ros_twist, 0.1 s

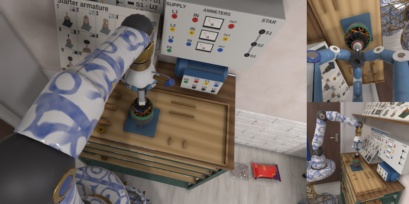R 452 -66 237, 0 -2 -100, -74 68 -2, 26, tips 0 -23 133, 18 9 133, -17 9 132. Base. Camera 120 -158 797, 48 7 -87, 22 -97 4

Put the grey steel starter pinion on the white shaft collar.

twist: {linear: {x: 0.000, y: 0.002, z: -0.022}, angular: {x: -0.02, y: 0.01, z: 0.00}}
gripper: {position: 0.011}
thumb: {thumb_x: 0.000, thumb_y: 0.000, thumb_z: 0.000}
index: {index_x: 0.000, index_y: 0.000, index_z: 0.000}
middle: {middle_x: 0.000, middle_y: 0.000, middle_z: 0.000}
cmd_vel: {linear: {x: 0.000, y: 0.000}, angular: {z: 0.00}}
